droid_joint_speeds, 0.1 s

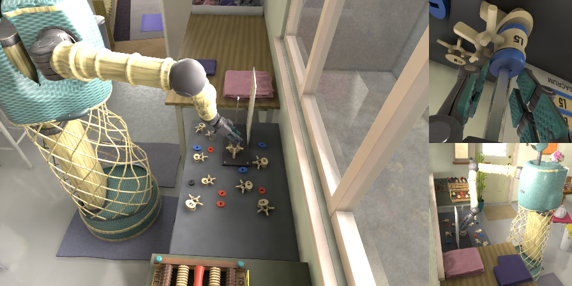R joints 98 32 32 106 19 46 -55, 776 -222 126, 64 -3 -77, 4 100 0, 37. Torso joints 814. Base. Camera 462 -1223 1171, 13 68 -72, 98 -19 0

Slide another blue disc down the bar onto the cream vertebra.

[0.00, 0.00, 0.00, 0.00, 0.00, 0.00, 0.00, 0.53, 0.000, 0.000, 0.000, 0.00]
